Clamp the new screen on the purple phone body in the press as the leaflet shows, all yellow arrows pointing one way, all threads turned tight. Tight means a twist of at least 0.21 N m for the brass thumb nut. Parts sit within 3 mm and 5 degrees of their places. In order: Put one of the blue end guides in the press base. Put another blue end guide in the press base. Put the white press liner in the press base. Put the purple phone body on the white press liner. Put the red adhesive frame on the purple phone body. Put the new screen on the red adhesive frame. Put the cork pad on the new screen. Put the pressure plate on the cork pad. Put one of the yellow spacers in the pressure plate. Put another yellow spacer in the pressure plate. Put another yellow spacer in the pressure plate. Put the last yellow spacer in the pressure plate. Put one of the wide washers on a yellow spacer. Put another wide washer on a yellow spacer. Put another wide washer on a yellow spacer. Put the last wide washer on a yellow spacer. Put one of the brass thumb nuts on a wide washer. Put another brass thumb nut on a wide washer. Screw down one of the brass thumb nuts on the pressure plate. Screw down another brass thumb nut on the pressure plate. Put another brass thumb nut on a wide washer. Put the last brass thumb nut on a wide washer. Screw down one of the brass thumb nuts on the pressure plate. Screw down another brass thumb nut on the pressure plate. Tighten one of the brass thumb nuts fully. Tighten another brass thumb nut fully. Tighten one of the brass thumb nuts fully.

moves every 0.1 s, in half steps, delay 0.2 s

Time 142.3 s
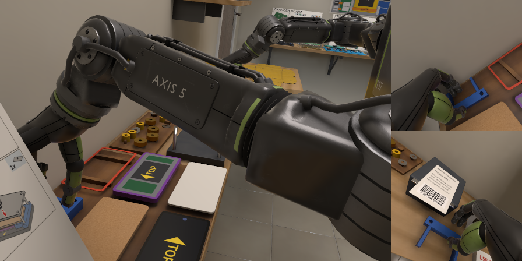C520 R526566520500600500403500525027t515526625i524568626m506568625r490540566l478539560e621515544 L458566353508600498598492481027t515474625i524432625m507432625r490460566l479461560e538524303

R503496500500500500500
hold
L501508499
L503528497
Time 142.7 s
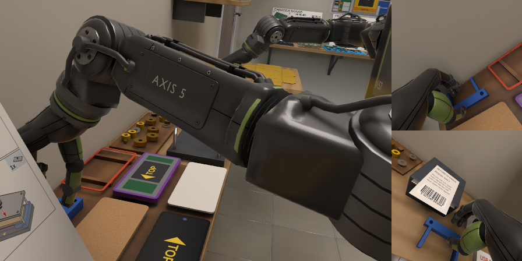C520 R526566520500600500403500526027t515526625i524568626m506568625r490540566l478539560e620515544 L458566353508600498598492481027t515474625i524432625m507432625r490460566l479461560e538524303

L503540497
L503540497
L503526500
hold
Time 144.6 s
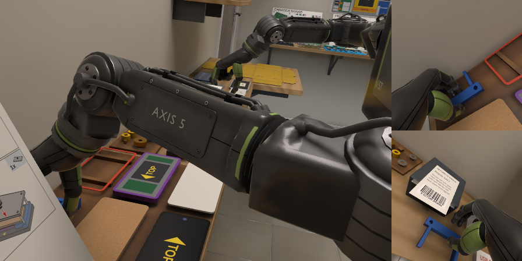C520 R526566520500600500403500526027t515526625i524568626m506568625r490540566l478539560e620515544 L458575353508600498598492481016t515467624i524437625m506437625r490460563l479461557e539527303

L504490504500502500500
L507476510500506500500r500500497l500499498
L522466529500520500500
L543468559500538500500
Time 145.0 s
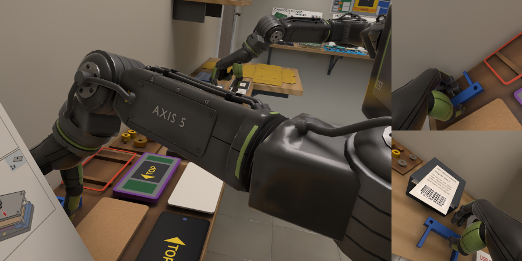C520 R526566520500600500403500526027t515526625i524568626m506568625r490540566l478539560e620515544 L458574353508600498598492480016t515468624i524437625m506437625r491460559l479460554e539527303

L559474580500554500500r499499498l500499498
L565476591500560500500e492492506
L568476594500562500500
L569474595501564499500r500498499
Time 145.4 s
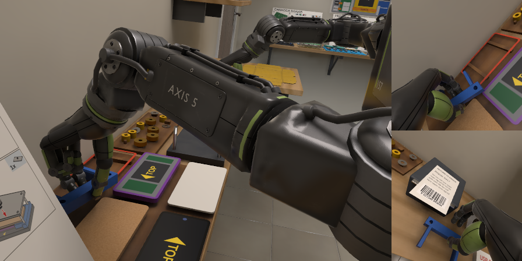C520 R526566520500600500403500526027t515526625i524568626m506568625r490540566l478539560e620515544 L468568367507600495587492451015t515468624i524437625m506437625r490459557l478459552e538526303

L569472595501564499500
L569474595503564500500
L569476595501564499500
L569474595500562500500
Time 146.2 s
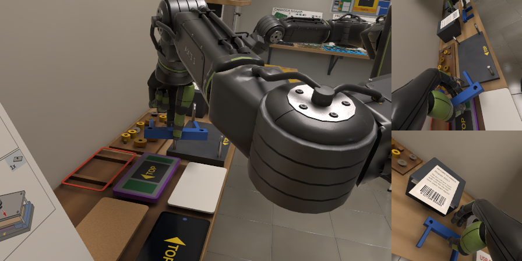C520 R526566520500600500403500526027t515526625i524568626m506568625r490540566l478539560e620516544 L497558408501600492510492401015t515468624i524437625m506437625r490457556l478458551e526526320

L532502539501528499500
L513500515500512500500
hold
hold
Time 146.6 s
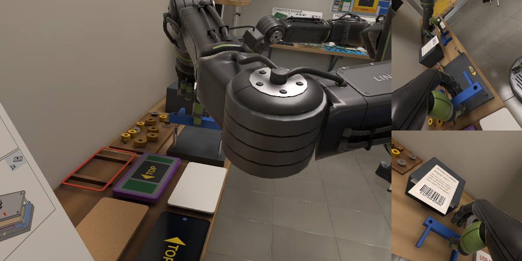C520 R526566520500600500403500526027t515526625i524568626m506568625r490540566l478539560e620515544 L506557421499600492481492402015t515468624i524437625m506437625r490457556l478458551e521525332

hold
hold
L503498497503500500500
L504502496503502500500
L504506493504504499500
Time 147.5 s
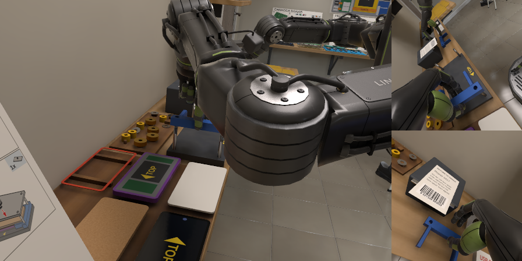C520 R526566520500600500403500526027t515526625i524568626m506568625r490540566l478539560e620516544 L506559420500600494479494402015t515468624i524437625m506437625r490457556l478458551e521527332

L503510497
L503514497
L500498497
hold
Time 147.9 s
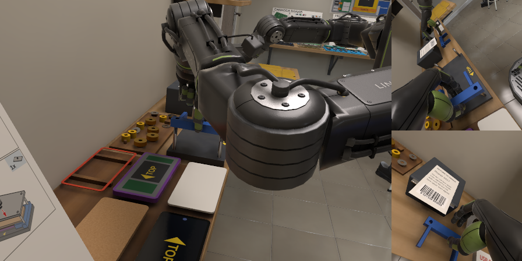C520 R526566520500600500403500526027t515526625i524568626m506568625r490540566l478539560e620515544 L506560420500600495479495402015t515468624i524438625m506438625r490457556l478458551e521528331

hold
L503498497
hold
hold
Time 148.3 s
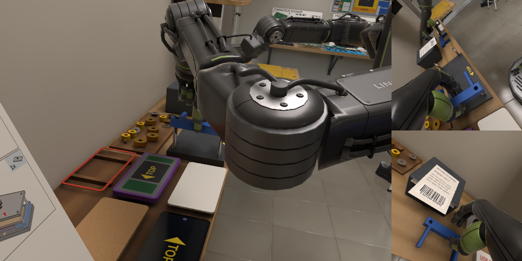C520 R526566520500600500403500526027t515526625i524568626m506568625r490540566l478539560e620516544 L506560420500600495479495402015t515468624i524437625m506438625r490457556l478458551e521528332

hold
L500494497503498494500
L500492497503498491500
L501496496501498493500
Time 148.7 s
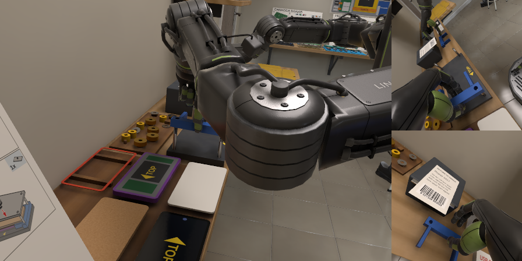C520 R526566520500600500403500526027t515526625i524568626m506568625r490540566l478539560e620516544 L506560420501600495479495402015t515468624i524437625m506438625r490457556l478458551e521528331

L503500497
L501500499500500500500
hold
hold
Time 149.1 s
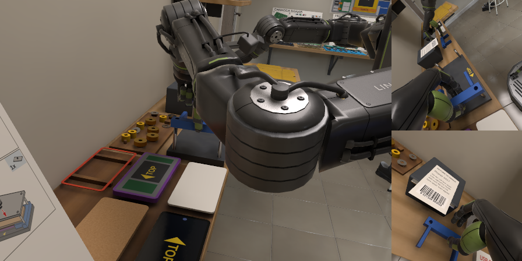C520 R526566520500600500403500526027t515526625i524568626m506568625r490540566l478539560e620515544 L506559420505600496480497402015t515468624i524437625m506438625r490457556l478458551e521528331

L500500497
hold
L503500497
hold
L501500499500502500500
L500504500
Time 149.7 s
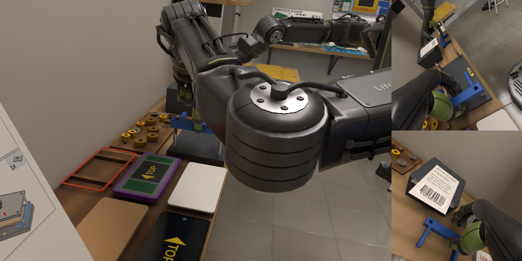C520 R526566520500600500403500526027t515526625i524568626m506568625r490540566l478539560e620515544 L506560420505600496480497402015t515468624i524437625m506438625r490457556l478458551e521528331

L503508500
L503508500
L501508499
L501508499
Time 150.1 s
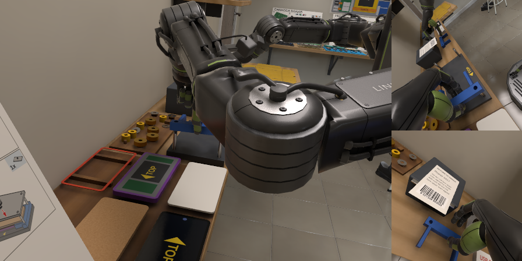C520 R526566520500600500403500526027t515526625i524568626m506568625r490540566l478539560e620515544 L506561420505600496479497402015t515468624i524438625m506438625r490457556l478458551e521529332

L503508497
L503508497
L501510499
L501510499t500483495m500508497
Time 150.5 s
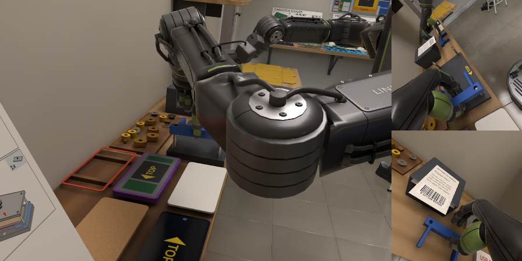C520 R526566520500600500403500526027t515526625i524568626m506568625r490540566l478539560e620515544 L506563420505600496479497402015t515468624i524437625m506438625r490457556l478458551e522530331

L501498499
hold
hold
hold
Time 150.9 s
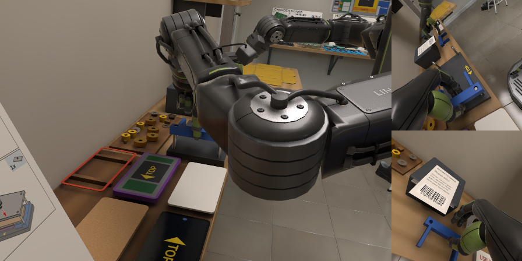C520 R526566520500600500403500526027t515526625i524568626m506568625r490540566l478539560e620516544 L506563420504600496479497402016t515468624i524438625m506438625r490457556l478458551e522530332

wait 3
L503498497
L503494497
hold
L504496499
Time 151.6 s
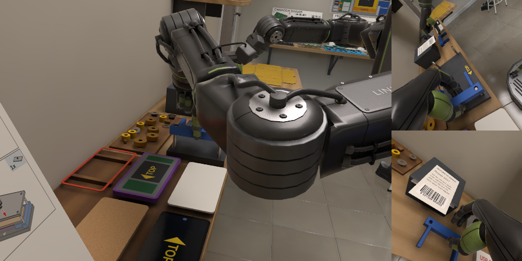C520 R526566520500600500403500526027t515526625i524568626m506568625r490540566l478539560e620516544 L506563420505600496479497402016t515468624i524438625m506438625r490457556l478458551e522530332

L504500499
L501500499
L501500499
L503500497
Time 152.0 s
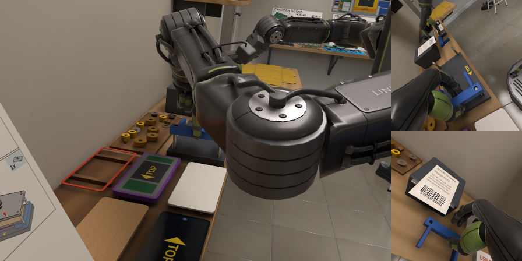C520 R526566520500600500403500526027t515526625i524568626m506568625r490540566l478539560e620515544 L506563420504600496479497402016t515468624i524438625m506438625r490457556l478458551e522530331

L503502497
L503506497
L503510497
L503514497
L501498499t502482494
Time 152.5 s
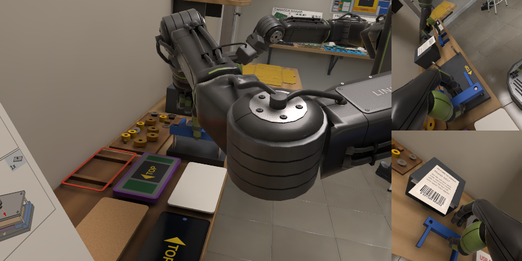C520 R526566520500600500403500526027t515526625i524568626m506568625r490540566l478539560e620515544 L506563420504600496479497402015t515468624i524438625m506438625r490457556l478458551e522530331

hold
hold
L503498497
hold
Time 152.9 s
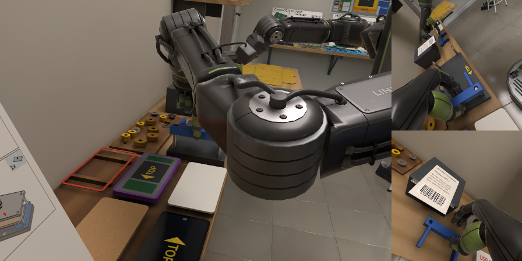C520 R526566520500600500403500526027t515526625i524568626m506568625r490540566l478539560e620516544 L506563420505600495479497402015t515468624i524438625m506438625r490457556l478458551e522530332

hold
L503498497
L503496497
L501494499
L501496499
hold
L503500497
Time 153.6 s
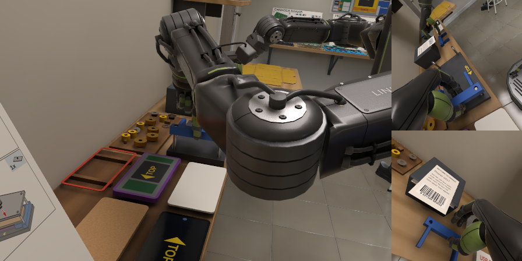C520 R526566520500600500403500526027t515526625i524568626m506568625r490540566l478539560e620515544 L506563420505600495479497402015t515468624i524438625m507438625r490457556l478458551e522530332

L503500497500502500500
hold
L503500500
L503504500
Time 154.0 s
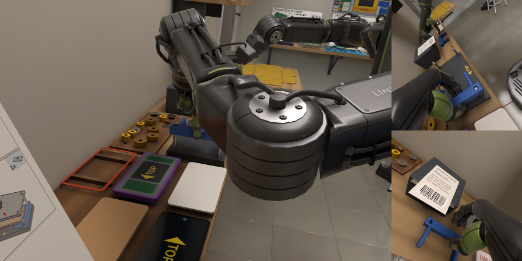C520 R526566520500600500403500526027t515526625i524568626m506568625r490540566l478539560e620515544 L506563420505600496479497402015t515468624i524438625m507438625r490457556l478458551e522531332

L503508500
L501512499
L501498499
L501498499500500500500
hold
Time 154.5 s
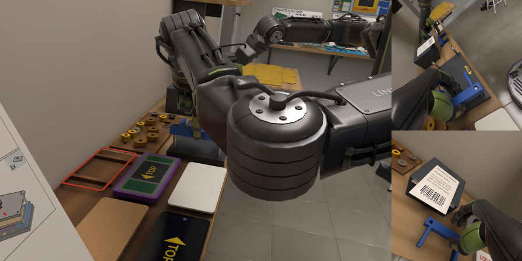C520 R526566520500600500403500526027t515526625i524568626m506568625r490540566l478539560e620515544 L506564420504600496479497402015t515468624i524438625m506438625r490457556l478458551e522531332

hold
hold
hold
hold
L503496497
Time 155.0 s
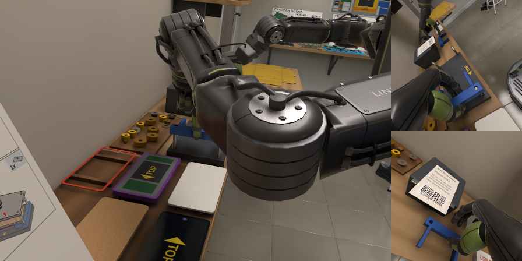C520 R526566520500600500403500526027t515526625i524568626m506568625r490540566l478539560e620516544 L506563420504600496479497402015t515468624i524438625m507438625r490457556l478458551e522531332

L501494499
hold
L503496497
L503498497
L503500500
hold
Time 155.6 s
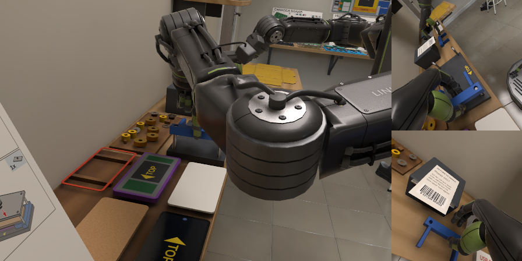C520 R526566520500600500403500526027t515526625i524568626m506568625r490540566l478539560e620515544 L506563420504600496479497402015t515468624i524438625m507438625r490457556l478458551e522531332

L501500499
L501504499
L501508499
L501510499i498509497m500506498
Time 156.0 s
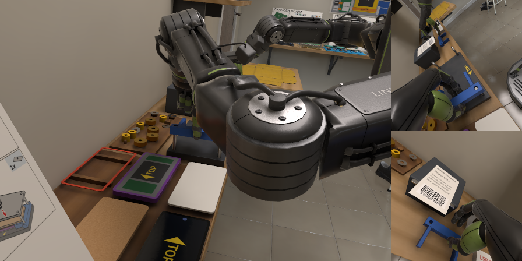C520 R526566520500600500403500526027t515526625i524568626m506568625r490540566l478539560e620515544 L506563420504600496479497402015t515468624i524438625m507438625r490457556l478458551e522531332

L501498499
hold
hold
hold
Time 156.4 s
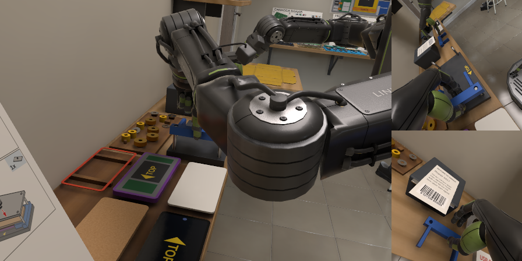C520 R526566520500600500403500526027t515526625i524568626m506568625r490540566l478539560e620516544 L506563420504600496479497402016t515468624i523438625m507438625r490457556l478458551e522531332

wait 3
L501498499
L501494499
L503494497
L504496499
L504500499
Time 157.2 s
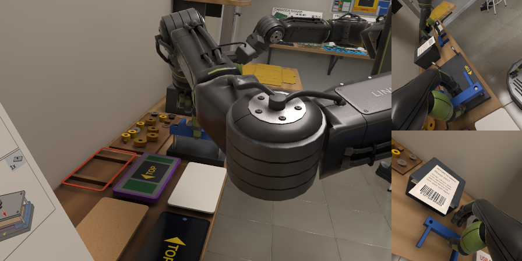C520 R526566520500600500403500526027t515526625i524568626m506568625r490540566l478539560e620516544 L506563420504600496479497402016t515468624i523438625m507438625r490457556l478458551e522531332

L501500499500502500500
L501500499
L503500497
L503502497
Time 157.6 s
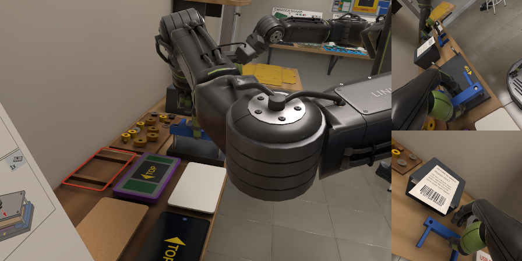C520 R526566520500600500403500526027t515526625i524568626m506568625r490540566l478539560e620515544 L506563420504600496478497403016t515468624i523438625m507438625r490457556l478458551e522531332

L503506497
L503510497
L503514497
L501498499t500482495
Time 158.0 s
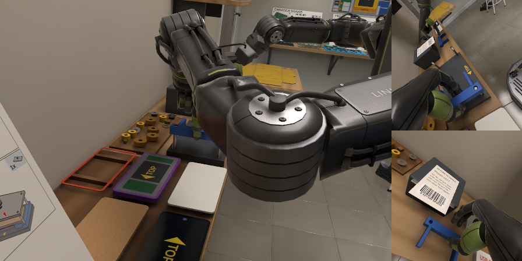C520 R526566520500600500403500526027t515526625i524568626m506568625r490540566l478539560e620515544 L506564420504600496478497403015t515468624i523438625m507438625r490457556l478458551e522531332

hold
hold
hold
hold
